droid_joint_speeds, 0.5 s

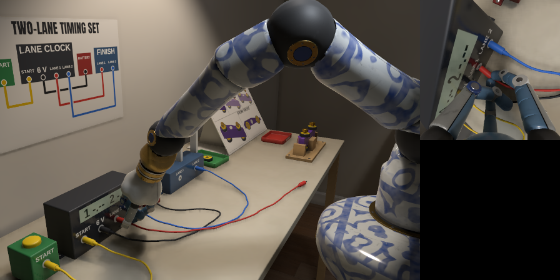R joints -51 54 -42 98 60 19 160, 638 164 46, 49 -4 -87, -87 7 -49, 16, tips 0 27 99, 8 6 145, -8 6 145. Torso joints 509. Base. Camera 131 744 475, 43 -85 -30, -89 -45 1

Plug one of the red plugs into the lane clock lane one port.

[0.03, 0.03, -0.01, -0.07, -0.01, 0.04, 0.02, 0.98, 0.000, 0.000, 0.000, 0.002, -0.002, 0.000, -0.002, -0.003, -0.001, 0.000, 0.000, 0.000, 0.000]
